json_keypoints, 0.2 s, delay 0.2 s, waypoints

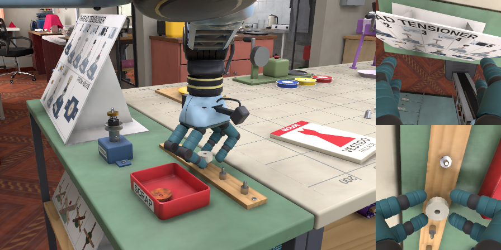R 527 -143 9, 0 -1 -100, -100 -3 0, 26, tips 18 -21 109, 19 21 109, -19 21 109, -19 -21 109. L 498 312 330, 0 0 -100, 0 -100 0, 112, tips 19 66 131, 19 -66 131, -19 -66 131, -19 66 131. Camera 151 -556 272, 60 73 -32, 77 -63 0
{"right": {"points": [527.0, -142.1, 129.3, 549.9, -142.1, 9.3, 504.0, -143.5, 9.4], "thumb": [18.5, -21.1, 108.8], "index": [18.6, 21.1, 108.9], "middle": [-18.6, 21.0, 109.3], "ring": [-18.6, -21.3, 108.6]}, "left": {"points": [498.7, 312.3, 449.5, 498.4, 246.3, 329.6, 498.4, 378.0, 329.5], "thumb": [18.6, 66.1, 131.0], "index": [18.6, -66.1, 131.0], "middle": [-18.6, -66.1, 131.0], "ring": [-18.6, 66.1, 131.0]}}

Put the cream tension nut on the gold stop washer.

{"right": {"points": [528.9, -144.7, 130.1, 551.7, -144.8, 10.1, 506.0, -146.1, 10.1], "thumb": [18.5, -21.6, 109.2], "index": [18.6, 21.7, 109.2], "middle": [-18.6, 21.3, 109.4], "ring": [-18.6, -21.4, 108.5]}, "left": {"points": [499.1, 312.4, 449.1, 499.1, 246.3, 329.3, 498.5, 378.0, 329.0]}}
